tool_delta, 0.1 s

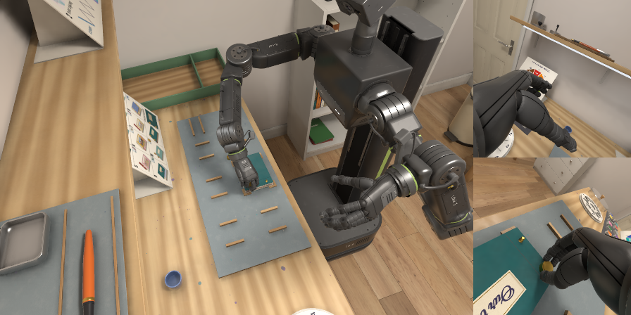R -18 902 637, -2 100 2, 51 2 -86, 13, tips 12 25 104, 20 51 105, 5 51 106, -8 33 50, -17 34 45. L 146 536 340, -85 41 32, 39 8 92, 81, tips 13 10 103, 18 -89 104, 3 -90 105, -11 -90 102, -24 -88 86. Base. Camera 946, -6 76 64, 100 7 0

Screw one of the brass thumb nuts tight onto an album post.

R501500500498501548487t501512496i499492497m500492497r500501498l500500499 L500500500500500500500t500500500r500500500 B500500500
